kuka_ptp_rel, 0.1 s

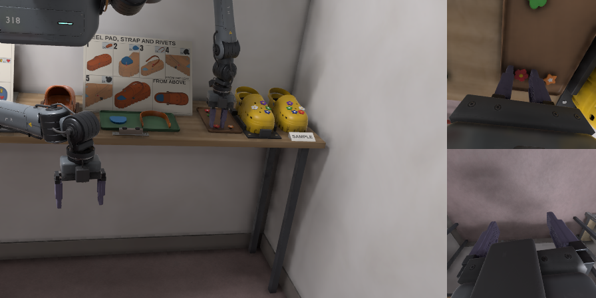R joints 10 -9 -42 88 0 -102 43, 386 70 -16, 0 0 -100, 0 -100 0, 94. L joints 30 119 -117 110 -6 5 67, -30 620 22, 0 -1 -100, 16 99 -1, 31. Torso joints 430. Base. Camera 1502 -79 657, -82 40 -40, 38 92 14

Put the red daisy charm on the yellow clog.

L: PTP_REL {A1 -0.01, A2 0.04, A3 -0.02, A4 0.05, A5 0.02, A6 -0.03, A7 -0.01}
L: GRIP(28.0)
